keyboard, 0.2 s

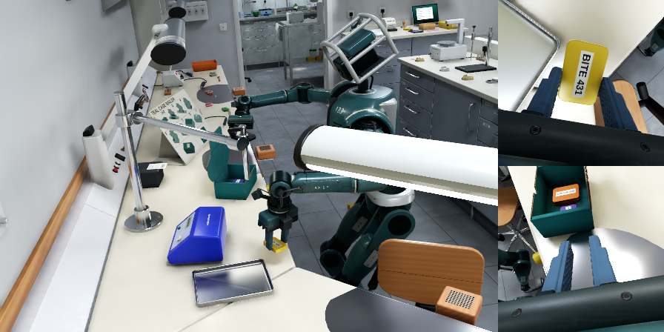R -110 699 1979, -18 52 -83, -98 -1 21, 20. L 18 763 1210, -10 98 16, 83 0 56, 44. Base. Camera 1715, -3 39 92, 100 8 0

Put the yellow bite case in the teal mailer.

L> d5 r5 w45 q7 x8
